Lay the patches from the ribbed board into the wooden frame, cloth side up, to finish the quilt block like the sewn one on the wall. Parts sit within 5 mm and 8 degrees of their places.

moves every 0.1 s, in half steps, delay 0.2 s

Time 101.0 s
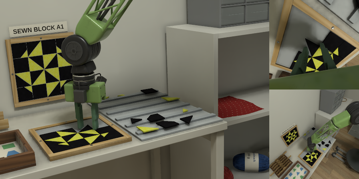C515 R461606533500600500596500470037e539461507

R521482521500486500500
R536490534500476500500
R555498552500464500500
R568498566500454500500
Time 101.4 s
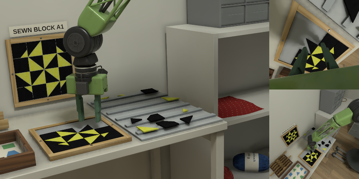C515 R464601536500600500597500476042e542457508

R576498573500448500500
R580500573502446499500
R581500575502446499500
R579500576500444500500
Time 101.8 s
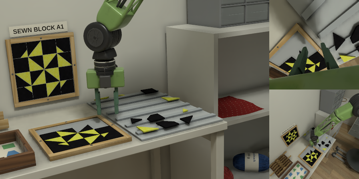C515 R475601547499600500600501504042e550453517

R580500578500444500500
R582502577501446497500
R581500575502446499500
R579500576500444500500
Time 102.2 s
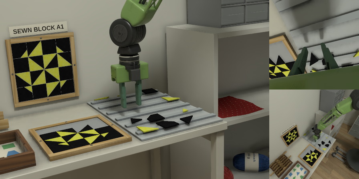C515 R495601566499600500587501549042e560448529

R578498574500444500500
R577500570502448499500
R566500562502454499500
R554500550501462497500
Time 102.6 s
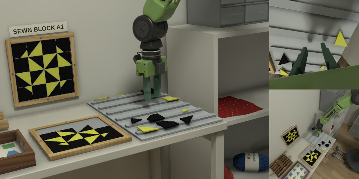C515 R513601583499600500559501581042e570446540

R536502534501476497500
R520500519500486500500
R509500509
hold
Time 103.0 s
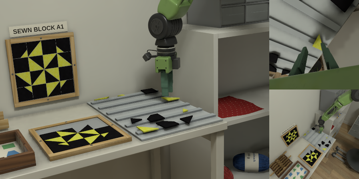C515 R525601593500600500535500594042e577445548

hold
hold
hold
R500506500
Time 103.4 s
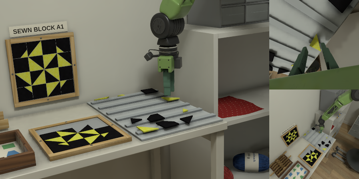C515 R526601595500600500532500595042e578445548

R500514500
R500520500
R500520500
R500516500
R500512500
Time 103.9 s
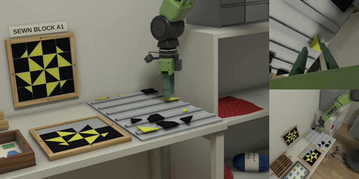C515 R526604595500600500532500595042e577447549

R500508500
hold
R500502500
R500500500500500500488
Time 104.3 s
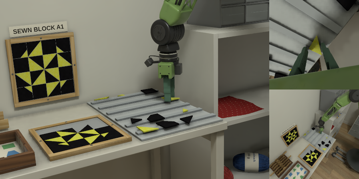C515 R526606595500600500532500595042e576448550

hold
R500500500
hold
hold
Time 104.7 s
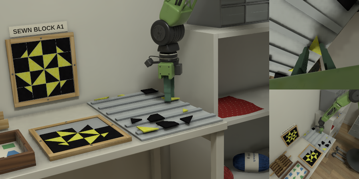C515 R526607595500600500532500595034e576448551

R500500500500500500495
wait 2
R500494500
R500488500
R497484497500502500500
R490486493500504500500
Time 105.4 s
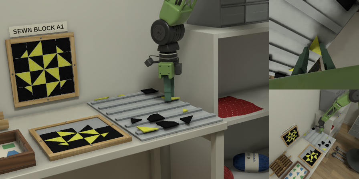C515 R526606595500600500532500595034e576448550

R479490483500512500500
R466496474500520500500
R454498462500528500500
R444500455500534500500
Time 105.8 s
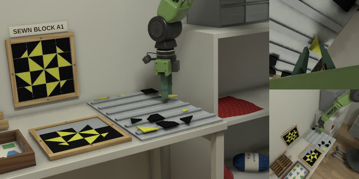C515 R524603593500600500536500593034e576447548

R438500452500536500500
R438500452500538500500
R438500452500538500500
R438500452498536501500
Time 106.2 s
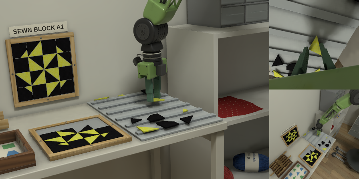C515 R510603583500600500561500579034e568448541

R438502452498538501500
R438500452501538502500
R437500450501536502500
R440500451500538500500
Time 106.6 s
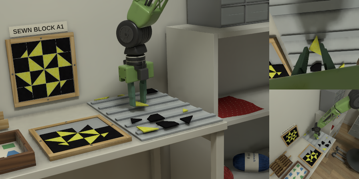C515 R497603572500600500581500558034e561451534

R439500453500538500500
R438500452498538501500
R438500452498538501500
R438500452500536500500
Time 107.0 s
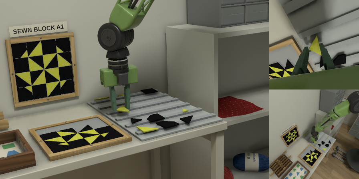C515 R483603561500600500594500533034e553454526

R437500450500536500500
R438500452501538502500
R438502452501538502500
R439500453500536500500
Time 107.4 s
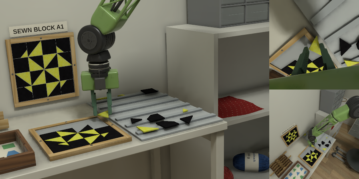C515 R471603551500600500600500508034e546458518

R445500457498532501500
R453502465498528501500
R466502474500520500500
R479504483500512500500
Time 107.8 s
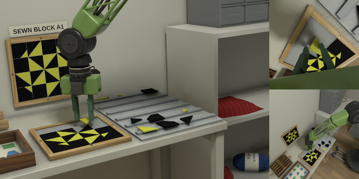C515 R456603540500600500598500478034e539463511

R492502493501506502500
hold
R500502500
hold
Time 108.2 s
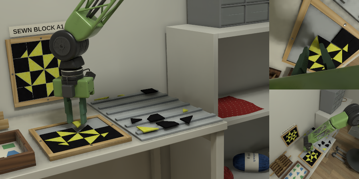C515 R453604537500600500595500470034e536466509

hold
hold
R500504500
R500508500500502500500
R500512500
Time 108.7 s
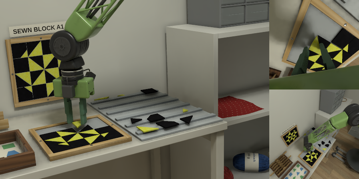C515 R452604537500600500595500470034e536466509

R500512500
R500510500
R500506500
R500504500
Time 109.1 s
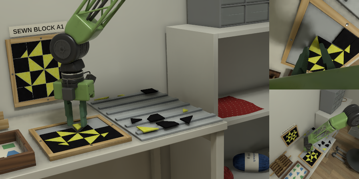C515 R452606537500600500595500469034e535467509

R501502497
R502500495
R501500493
hold
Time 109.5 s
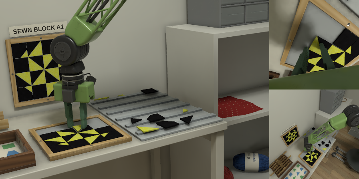C515 R453607537500600500595500469034e535468509

hold
hold
R500500500500500500510
R500500500500500500503
R500494500
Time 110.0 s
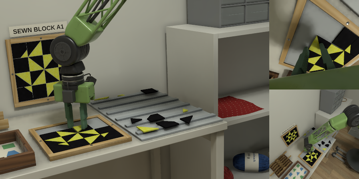C515 R453607536500600500595500469034e535467508

R500484500
R502474499500498500505
R504474498500496500500
R512480497500490500500
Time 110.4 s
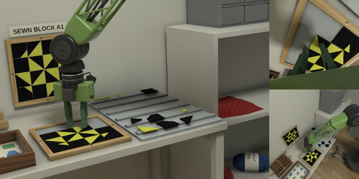C515 R453606536500600500595500469037e536466508

R522486494500482500500
R536492492500470500500
R548500489499458498500
R557500485500452500500
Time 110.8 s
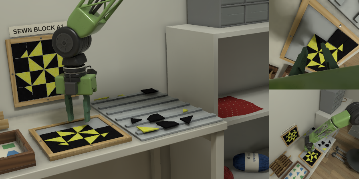C515 R455601535499600500597501477042e539462507

R561500485500448500500
R563498484499446498500
R561500485499446498500
R563500484500446500500
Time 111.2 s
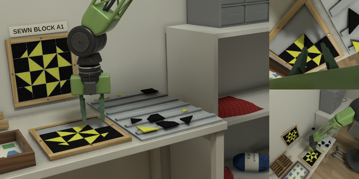C515 R467601532499600500599501513042e544455506

R563500484502446499500
R563500484502446499500
R561500485499446498500
R562498487499446498500
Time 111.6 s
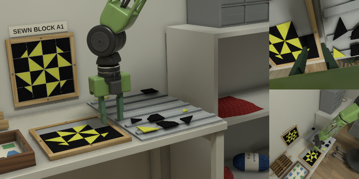C515 R481601529499600501585500552042e550447505

R561500485500448500500
R555500486500452500500
R548500489499458498500
R533500491499470498500
